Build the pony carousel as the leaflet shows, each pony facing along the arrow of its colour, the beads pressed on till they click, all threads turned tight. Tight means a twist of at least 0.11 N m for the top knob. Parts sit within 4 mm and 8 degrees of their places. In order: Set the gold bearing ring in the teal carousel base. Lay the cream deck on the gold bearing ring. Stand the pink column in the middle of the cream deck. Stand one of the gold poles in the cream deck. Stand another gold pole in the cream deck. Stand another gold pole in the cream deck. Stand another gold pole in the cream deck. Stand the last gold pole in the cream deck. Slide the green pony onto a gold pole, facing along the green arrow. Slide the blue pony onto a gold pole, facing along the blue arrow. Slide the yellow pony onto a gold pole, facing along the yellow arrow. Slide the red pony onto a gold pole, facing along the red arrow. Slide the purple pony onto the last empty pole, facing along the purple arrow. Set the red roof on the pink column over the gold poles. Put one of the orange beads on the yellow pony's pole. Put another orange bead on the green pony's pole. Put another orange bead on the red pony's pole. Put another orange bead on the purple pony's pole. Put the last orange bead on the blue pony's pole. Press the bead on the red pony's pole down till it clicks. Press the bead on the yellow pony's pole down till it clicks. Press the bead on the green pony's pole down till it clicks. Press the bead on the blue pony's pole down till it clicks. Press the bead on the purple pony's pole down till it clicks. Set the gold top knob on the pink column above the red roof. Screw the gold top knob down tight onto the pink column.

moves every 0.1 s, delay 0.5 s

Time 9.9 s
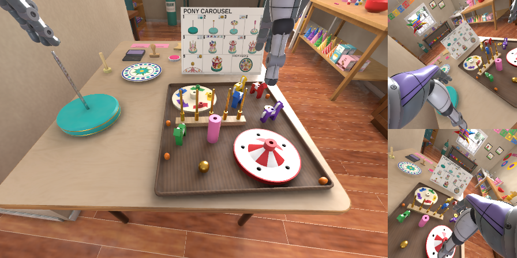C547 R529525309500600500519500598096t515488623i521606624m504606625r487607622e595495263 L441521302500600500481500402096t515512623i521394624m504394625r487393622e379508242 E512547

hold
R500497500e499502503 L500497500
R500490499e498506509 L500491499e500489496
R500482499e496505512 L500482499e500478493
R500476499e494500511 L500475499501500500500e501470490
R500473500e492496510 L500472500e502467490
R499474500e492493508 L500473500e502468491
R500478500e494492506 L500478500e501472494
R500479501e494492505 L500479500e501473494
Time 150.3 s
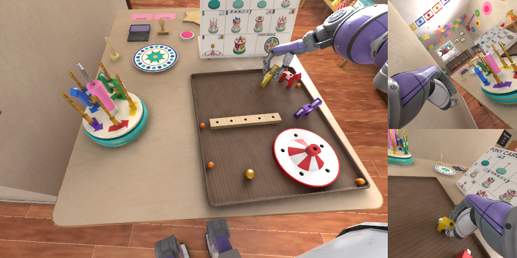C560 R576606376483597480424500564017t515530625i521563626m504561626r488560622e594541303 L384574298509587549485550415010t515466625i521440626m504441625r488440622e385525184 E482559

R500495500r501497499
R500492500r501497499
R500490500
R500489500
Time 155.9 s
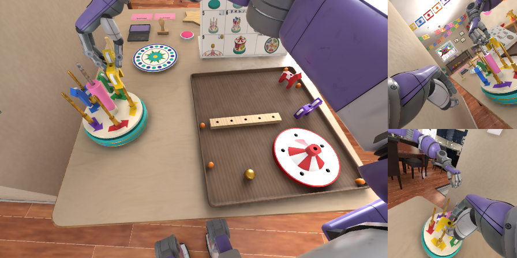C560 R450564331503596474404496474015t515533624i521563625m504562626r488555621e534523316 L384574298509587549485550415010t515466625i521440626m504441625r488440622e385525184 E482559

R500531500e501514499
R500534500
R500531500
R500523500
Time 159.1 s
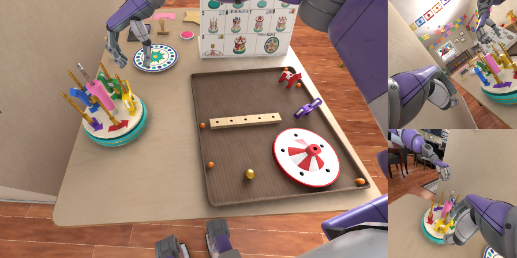C560 R468565336495597475400496508045t515517624i521577625m504577625r488578622e561520317 L384574298509587549485550415010t515466625i521440626m504441625r488440622e385525184 E482559

R556512515499530499500
R555511514499529500500
R555511514499530500500
R556512514499531499500
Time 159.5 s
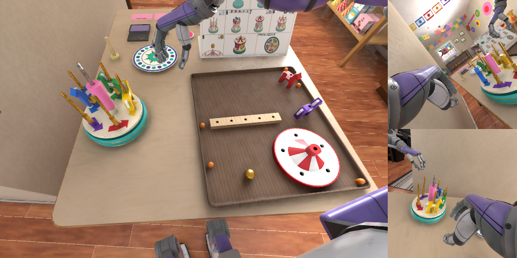C560 R491569343484597479413496549045t515517624i521577625m504577625r488578622e586517309 L384574298509587549485550415010t515466625i521440626m504441625r488440622e385525184 E482559

R555512514500530499500
R555512514500529499500e522508476
R556511514499530499500e518506477
R554511514499530500500e514506481
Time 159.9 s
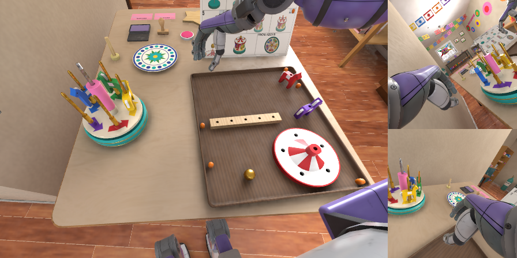C560 R514574350477596487442497582045t515517624i521577625m504577625r488578622e603518297 L384574298509587549485550415010t515466625i521440626m504441625r488440622e385525184 E482559

R554512514500530500500e511507484
R556512515500531499500
R555511515499530499500
R554511514499530500500
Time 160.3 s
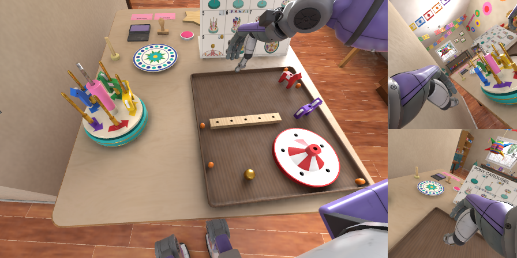C560 R537579356474596497482498598045t515517624i521577625m504577625r488578622e613522286 L384574298509587549485550415010t515466625i521440626m504441625r488440622e385525184 E482559

R553511514500530500500
R555512514500530499500
R553511514499529499500
R550510514499528500500
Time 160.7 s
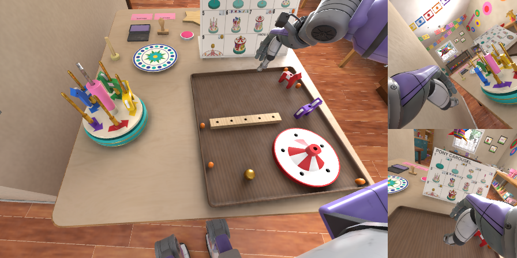C560 R560584363475596508525499597045t515517624i521577625m504577625r488578622e617525280 L384574298509587549485550415010t515466625i521440626m504441625r488440622e385525184 E482559

R540512511500523500500
R525514507500515500500e495498510
R513513504500508499500
R505507502
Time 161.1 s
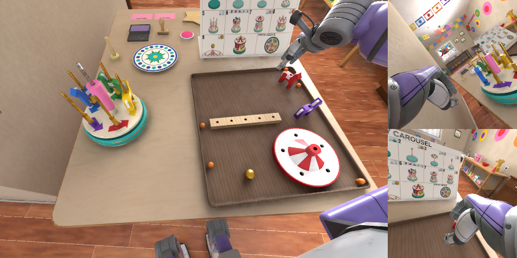C560 R583588369480597517563500577045t515517624i521577625m504577625r488578622e617526280 L384574298509587549485550415010t515466625i521440626m504441625r488440622e385525184 E482559

hold
R500500500500500500500
hold
R499503501t500506500i500496500m500495500r500495500
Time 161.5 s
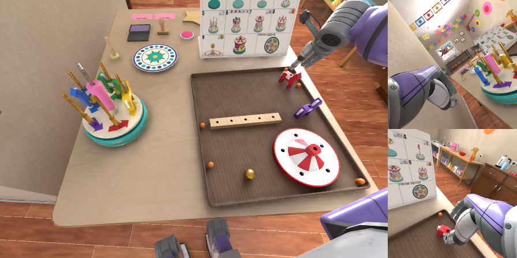C560 R595594373484597521580500560045t515517624i521577625m504577625r488578622e615526283 L384574298509587549485550415010t515466625i521440626m504441625r488440622e385525184 E482559

R499509501
R500515500t500506500i500495500m500495500r500495500
R500519500t500504500i500496500m500495500r500495500
R500519500t500504500i500496500m500495500r500495500
R500518500t500504500i500496500m500494500r500495500
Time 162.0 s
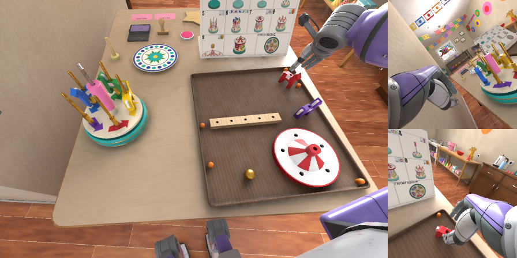C560 R596595373485597521581500559043t515518624i521576625m504576626r488576622e615526283 L384574298509587549485550415010t515466625i521440626m504441625r488440622e385525184 E482559

R500513500t500504500i500496500m500494500r500495500
R500510500t500504500i500496500m500494500r500495500
R500505500t500504500i500496500m500494500r500495500
Rt500504500i500496500m500494500r500495500
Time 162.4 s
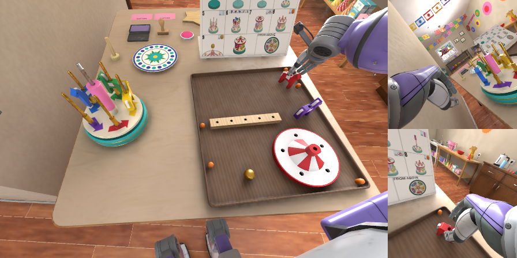C560 R596602373485597521580500559029t515525624i521570625m504568626r488569622e614527285 L384574298509587549485550415010t515466625i521440626m504441625r488440622e385525184 E482559

Rt500500499i500496500m500499499r500495500
Ri500496500m500500499r500495500
Rt500505499i500499500m500497499r500496500
Rt501514497i500496499m500494499
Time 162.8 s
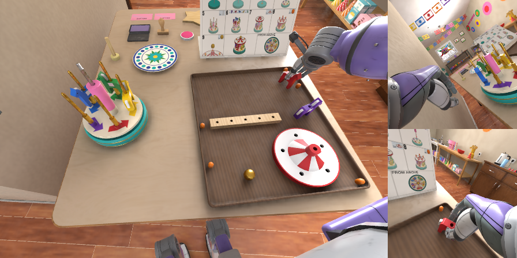C560 R596606373485597521580500559019t515529625i521565625m504561626r488563622e613528287 L384574298509587549485550415010t515466625i521440626m504441625r488440622e385525184 E482559

R500499500t501522494i499492497m500493498r500497499
R500497500t501523492i499489496m501492497r500496498
R500494500m501491496
R500492500i500488496r500497499
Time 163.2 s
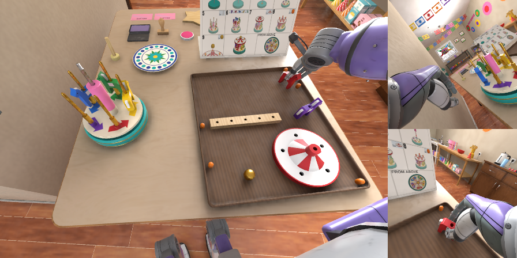C560 R596606373485597521580500559018t515528624i521562626m504560625r488558622e613528286 L384574298509587549485550415010t515466625i521440626m504441625r488440622e385525184 E482559

R500490500
R500489500
R500489500
hold
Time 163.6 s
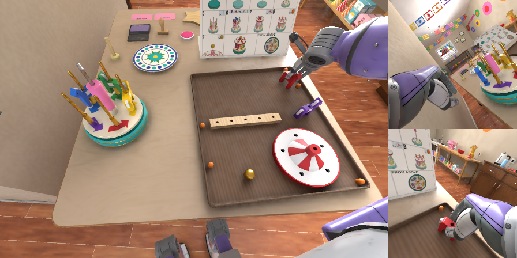C560 R596605373485597521580500559014t517531624i520562625m504559626r488556621e613528286 L384574298509587549485550415010t515466625i521440626m504441625r488440622e385525184 E482559

hold
hold
Rt499521493
R499499500
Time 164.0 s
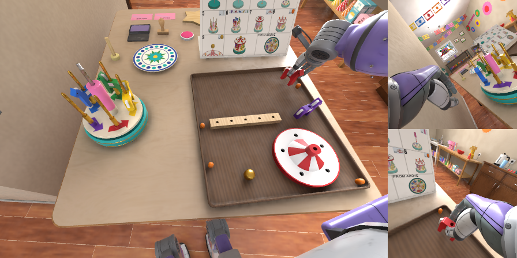C560 R596601373485597521580500559014t517531624i521562625m504559626r487556622e614527285 L384574298509587549485550415010t515466625i521440626m504441625r488440622e385525184 E482559

R490497496500497500500
R478493492500493500500
R466489487500490500500
R458486484500487500500
R453485482500485500500e502495499
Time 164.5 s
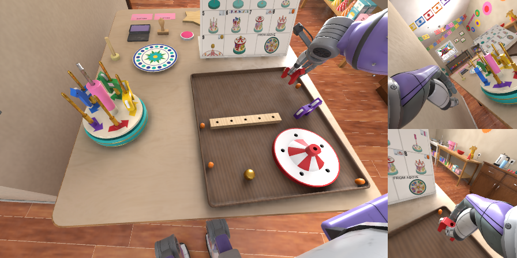C560 R596600373485597521581500559015t517531624i521562625m504559626r487556622e614527285 L384574298509587549485550415010t515466625i521440626m504441625r488440622e385525184 E482559

R450484481500484500500
R448484481500484500500
R448484480500484500500t498522493r501497499
R448484480500484500500
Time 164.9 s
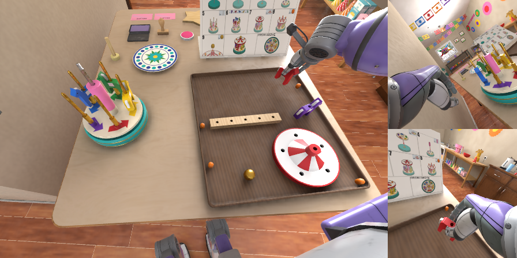C560 R583596368482597519572500570015t516531624i521562625m504559626r487556622e616527283 L384574298509587549485550415010t515466625i521440626m504441625r488440622e385525184 E482559

R449484480500484500500e492493512
R448484480500484500500e489491515
R449483481500484500500e487490517
R449484481500484500500
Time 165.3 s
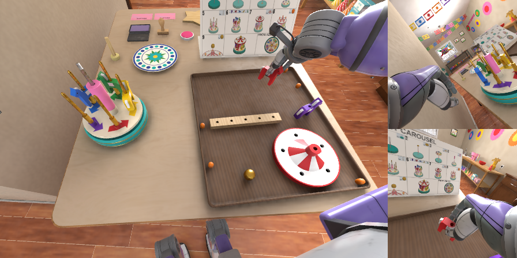C560 R562589359479597515554499584015t516531624i521562625m504559626r487556622e615525284 L384574298509587549485550415010t515466625i521440626m504441625r488440622e385525184 E482559

R449484481500484500500
R448484480500483500500
R449483480500483500500e475486521
R448483480500484500500e473484522
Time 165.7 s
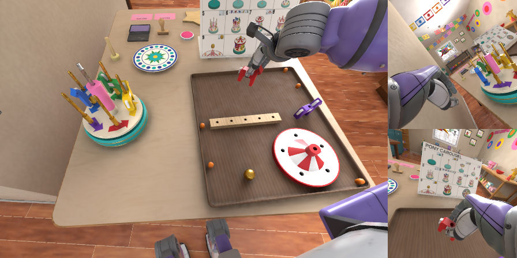C560 R540583351477597510534498594015t516531625i521562625m504559626r488557622e610522290 L384574298509587549485550415010t515466625i521440626m504441625r488440622e385525184 E482559

R448483481500484500500e469485522
R448484480500484500500e467487521
R449484481500484500500e466487519
R448484480500484500500e464487518
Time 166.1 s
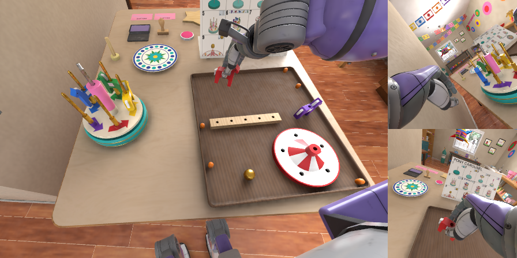C560 R519576342476597505511497599015t516531625i521562625m504559626r488557622e602518298 L384574298509587549485550415010t515466625i521440626m504441625r488440622e385525184 E482559

R448483480500484500500e462484515
R448483481500484501500e462487513
R449484481500484501500e462487510
R449483481500484501500
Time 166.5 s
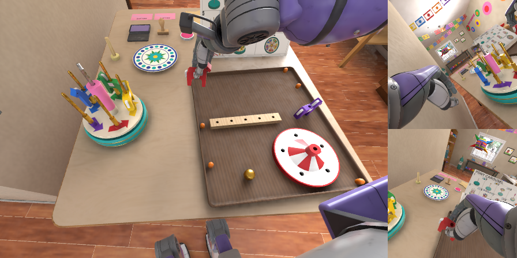C560 R498569333476597500488497599015t516531625i521562625m504559626r488557622e588512307 L384574298509587549485550415010t515466625i521440626m504441625r488440622e385525184 E482559

R449484481501484500500
R447485480501484500500
R449488480500484501500e457493502
R452496481500485501500
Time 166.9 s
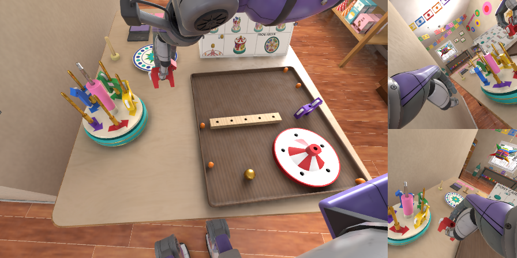C560 R476562324476597494465497594015t516531625i521562625m504559626r488557622e571506312 L384574298509587549485550415010t515466625i521440626m504441625r488440622e385525184 E482559

R459506485501487501500t497521492m501490495
R473516490500492501500
R488520496500496501500
R498514500
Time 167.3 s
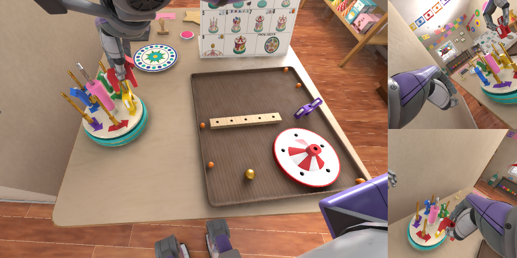C560 R455556316479597489444497583015t516531625i521562625m504559626r488557622e553502314 L384574298509587549485550415010t515466625i521440626m504441625r488440622e385525184 E482559

R501506500
hold
hold
R500502501499502499500
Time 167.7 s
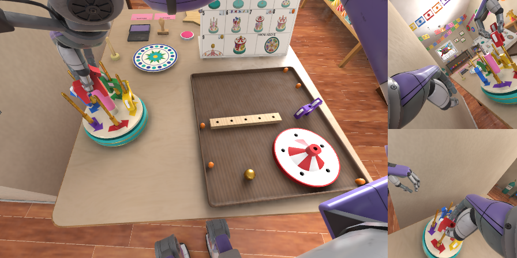C560 R443561311480597487434496575015t515530625i521561625m505559625r488557622e543506315 L384574298509587549485550415010t515466625i521440626m504441625r488440622e385525184 E482559

R499504501498503498500
R499506501497503498500
R499507500498503499500e495498499
R500509500t499522493i500490497m500491496e497501500
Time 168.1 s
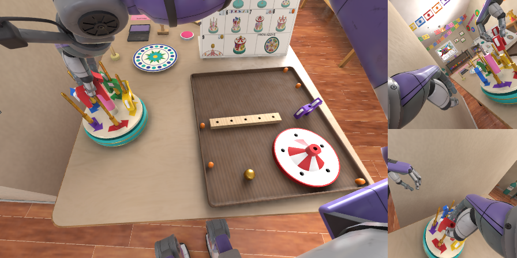C560 R443563311479597487434496575015t515530625i521561625m505559625r488557622e543507315 L384574298509587549485550415010t515466625i521440626m504441625r488440622e385525184 E482559

R500510500
R501513500
R500517500
R500524500
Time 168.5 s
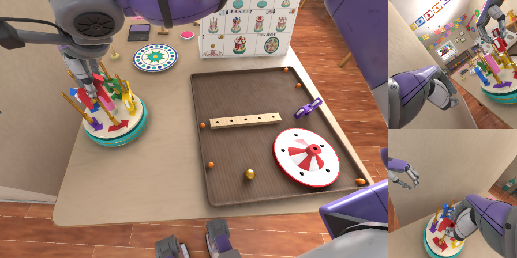C560 R442565311481597485437500578015t515530625i521561625m505559625r488557622e541507315 L384574298509587549485550415010t515466625i521440626m504441625r488440622e385525184 E482559

R500531500e495516502
R500533500
R500529500
R500522500
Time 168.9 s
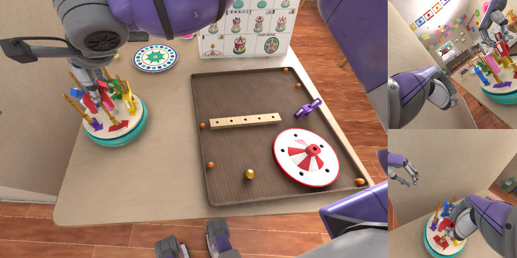C560 R442571311481597485437500578015t515530625i522561625m504559625r488557622e540511316 L384575298509587549485550415010t515466625i521440626m504441625r488440622e385525184 E482559

R500515500500499500500
R502507501500496500500
R504503503500493500500
R506500505500488500500
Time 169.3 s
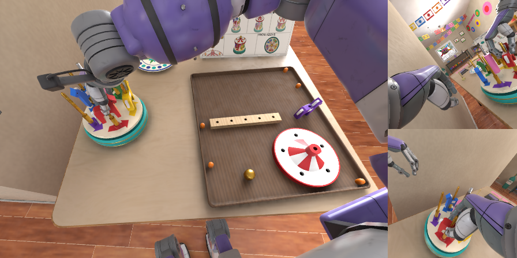C560 R442583311481597485437500578015t515530625i522561625m504559625r488557622e539518317 L384574298509587549485550415010t515466625i521440626m504441625r488440622e385525184 E482559

R507500506500484500500
R508500508500482500500e511490500
R508501509500481499500e510490500
R508500510500481499500e509493500
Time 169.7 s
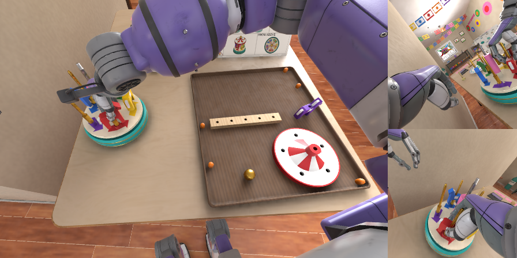C560 R443587311482597484433500574015t515530625i522561625m504559625r488557622e540520317 L384574298509587549485550415010t515466625i521440626m504441625r488440622e385525184 E482559

R507500510500480500500e507498500
R506499511500480501500t500522493
R505500510500480500500
R504501510500480500500
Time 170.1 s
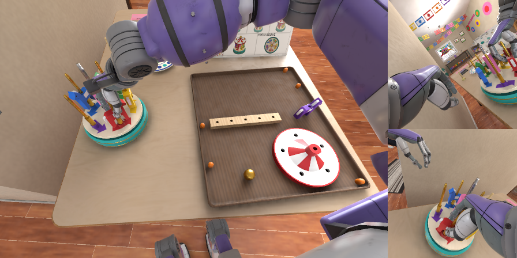C560 R446587314487597480417500556015t515530625i522561625m504559625r488557622e545517317 L384574298509587549485550415010t515466625i521440626m504441625r488440622e385525184 E482559

R503500510500480500500
R503500511500480500500
R502500511500480500500
R501500511501480500500
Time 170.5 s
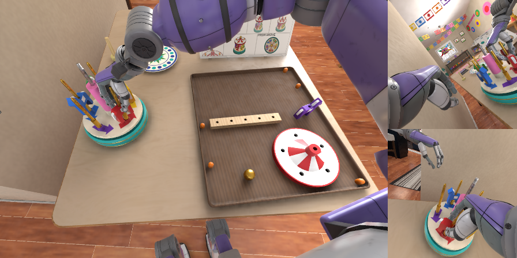C560 R449587318493597477405500531015t516530625i522561625m504559625r488557622e547520318 L384574298509587549485550415010t515466625i521440626m504441625r488440622e385525184 E482559

R500501511501480500500
R499500511500481500500
R499500512500481500500
R498501512501480500500
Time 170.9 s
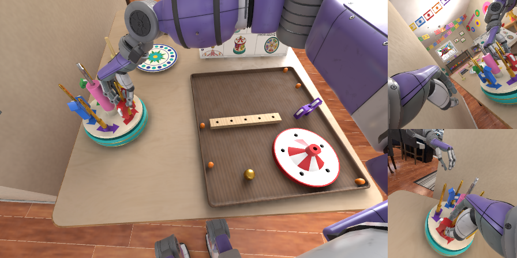C560 R450587323499597475400500503015t516530625i522561625m504559625r488557622e545529318 L384574298509587549485550415010t515466625i521440626m504441625r488440622e385525184 E482559

R497500511501481500500
R496500510501482499500
R496501509500484499500
R497501507500488500500
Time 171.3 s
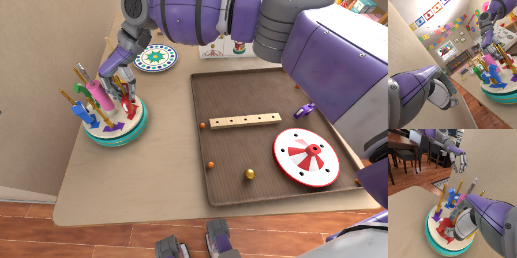C560 R450587327506597476403500475015t516530625i522561625m504559625r488557622e536534316 L384574298509587549485550415010t515466625i521440626m504441625r488440622e385525184 E482559

R498500504501493500500
R500500502501499499500
R502500499501504499500
R502500498501505500500
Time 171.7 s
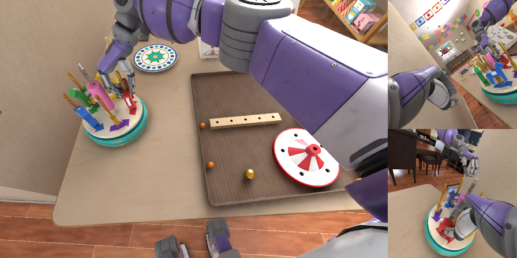C560 R449587332512597478413500450015t516530625i522561625m504559625r488557622e518535311 L384574298509587549485550415010t515466625i521440626m504441625r488440622e385525184 E482559

hold
R500500499
hold
hold
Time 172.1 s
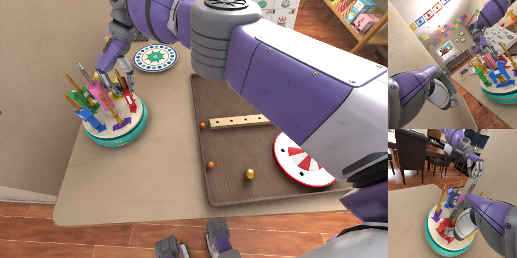C560 R449587332513597479415500447015t516530625i522561625m504559625r488557622e514534309 L384574298509587549485550415010t515466625i521440626m504441625r488440622e385525184 E482559

R500500500
Rt500511497i499495498m500495498r500498499
R500499500t499500500i500499500m500499500r500499500
Rt500499500i500501500m500501500r500501500
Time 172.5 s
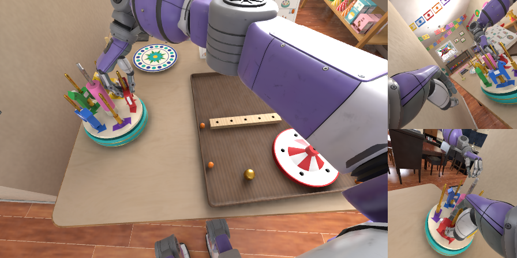C560 R449587332512597480414500449015t516530625i522561625m504559625r488557622e518535310 L384574298509587549485550415010t515466625i521440626m504441625r488440622e385525184 E482559

Rt500499500i500502500m500502500r500502500
Rt500499500i500503500m500503500r500503500
Rt500498500i500503500m500503500r500503500
Rt500494499i500508500m500509500r500509500
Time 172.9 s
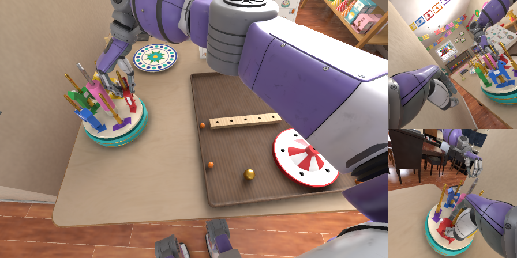C560 R449587332512597480414500449016t516529625i521561625m504559626r488556622e518535310 L384574298509587549485550415010t515466625i521440626m504441625r488440622e385525184 E482559

Rt499495499i500506500m500509499r500509500
Rt499497500m500509500r500509500
Rt499500500m500507500
R498499498t500501500m500507500
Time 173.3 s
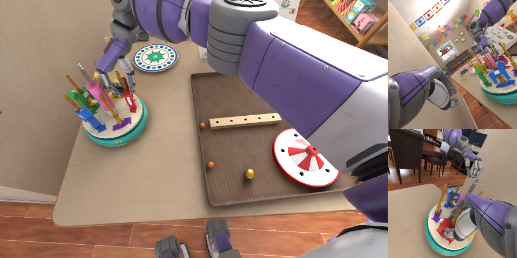C560 R449587332512597480414500449021t516527625i522565625m504562626r488560622e518535310 L384574298509587549485550415010t515466625i521440626m504441625r488440622e385525184 E482559

R498492498t500497500i499504500m500511500r500505500
R497481497t500494500i499506500m501514500r500507500
R497470497m501515500e501481503
R497462496i500503500m501513500
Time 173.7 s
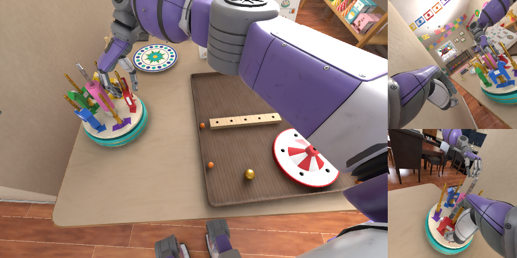C560 R450587332512597480414500450032t515522625i522570625m504568625r488570622e518535310 L384574298509587549485550415010t515466625i521440626m504441625r488440622e385525184 E482559

R502457495500500500500m502512500
R514456497500503500500
R531466501500509500500m500499501
R547481502499514500500m499493501e572489514
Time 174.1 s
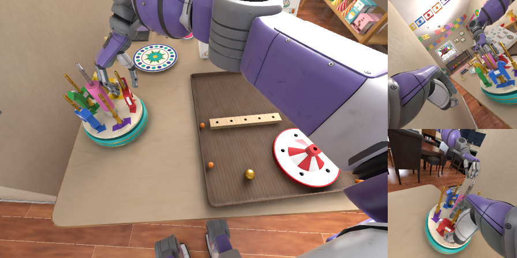C560 R450581333512597479413500450042t515518625i521576625m503574625r488577622e519531311 L384574298509587549485550415010t515466625i521440626m504441625r488440622e385525184 E482559

R557497501499517500500m499492501e582497508
R559507499499517500500e579500500
R559511499499518500500
R558512500499518500500
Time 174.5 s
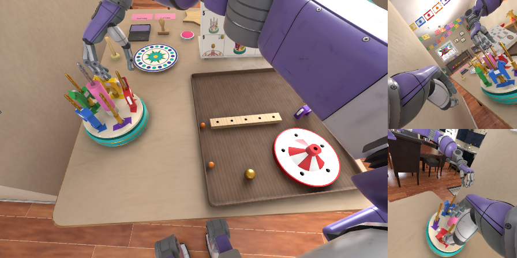C560 R456564332511597479410501455049t515517625i521577625m505585625r488578622e531523316 L384574298509587549485550415010t515466625i521440626m504441625r488440622e385525184 E482559

R560513501499518500500
R559512500499517500500e563504474
R559512500499517500500e558502470
R557512500500517500500e554502466
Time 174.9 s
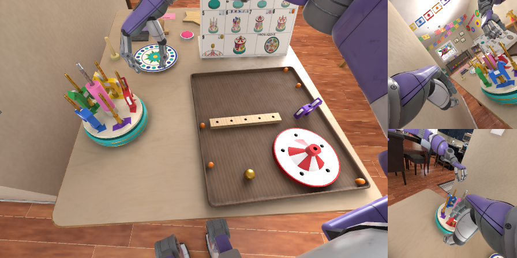C560 R479566332505597477402500479046t515517625i521577625m504578626r488578622e563522317 L384574298509587549484550415010t515466625i521440626m504441625r488440622e385525184 E482559

R557512500500517500500e549504463
R559512500499518499500e545504460
R558512500499518500500e539502459
R558513500499518500500
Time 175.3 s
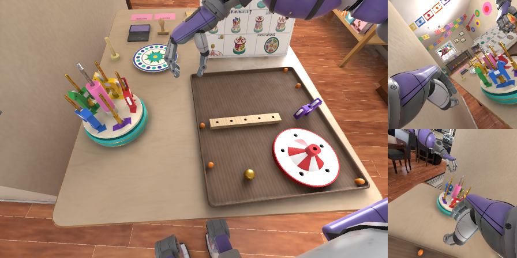C560 R503571333499597476400500505045t515517625i521577625m504577626r488578622e590524307 L384574298509587549485550415010t515466625i521440626m504441625r488440622e385525184 E482559

R557512500500517500500
R558512499500517499500
R559512500500517499500
R558512500499518500500
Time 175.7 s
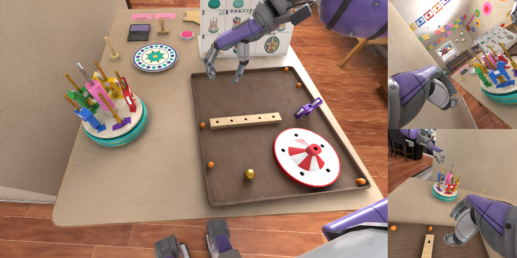C560 R527576333492597476405500530045t515517625i521577625m504577626r488578622e610525291 L384574298509587549485550415010t515466625i521440626m504441625r488440622e385525184 E482559

R558512500499518500500
R558512500500517500500
R558512499500517500500
R557512499500518500500e507499471
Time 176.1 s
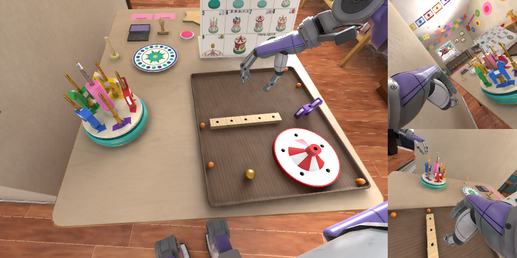C560 R551581333487597479415500553045t515517625i521577625m504577626r488578622e621526273 L384574298509587549485550415010t515466625i521440626m504441625r488440622e385525184 E482559

R556513500500518499500e505502475
R554512500500517499500
R542513500500513500500
R527515499500508500500
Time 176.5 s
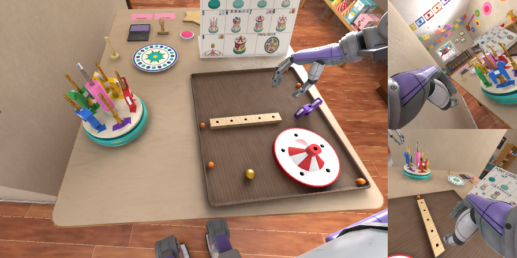C560 R575585334481597483431499573045t515517625i521577625m504577626r488578622e626525258 L384574298509587549485550415010t515466625i521440626m504441625r488440622e385525184 E482559

R513513500500504499500
R506507500
R501502500
hold
